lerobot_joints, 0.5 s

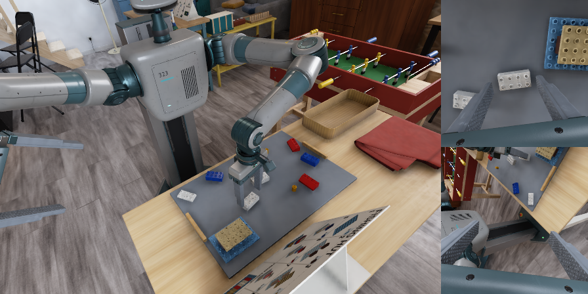R joints -40 124 38 67 162 -112 -12, 510 -444 386, -33 66 -67, 23 -63 -74, 128. L joints 99 12 -107 96 -82 74 -87, 574 -25 59, 0 0 -100, 19 -98 0, 79. Torso joints 613. Camera 989 -353 732, -66 38 -65, 57 82 -10
{"right_j1.pos": -39.8, "right_j2.pos": 124.2, "right_j3.pos": 37.8, "right_j4.pos": 67.3, "right_j5.pos": 161.5, "right_j6.pos": -111.6, "right_j7.pos": -11.9, "right_grip.pos": 100, "left_j1.pos": 99.4, "left_j2.pos": 11.6, "left_j3.pos": -107.1, "left_j4.pos": 95.9, "left_j5.pos": -82.2, "left_j6.pos": 73.8, "left_j7.pos": -87.1, "left_grip.pos": 62, "t1.pos": 612.8}

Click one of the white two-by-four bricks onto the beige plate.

{"right_j1.pos": -39.8, "right_j2.pos": 124.2, "right_j3.pos": 37.8, "right_j4.pos": 67.3, "right_j5.pos": 161.5, "right_j6.pos": -111.6, "right_j7.pos": -11.9, "right_grip.pos": 100, "left_j1.pos": 97.2, "left_j2.pos": 11.2, "left_j3.pos": -108.3, "left_j4.pos": 95.4, "left_j5.pos": -84.4, "left_j6.pos": 72.4, "left_j7.pos": -86.7, "left_grip.pos": 62, "t1.pos": 612.8}
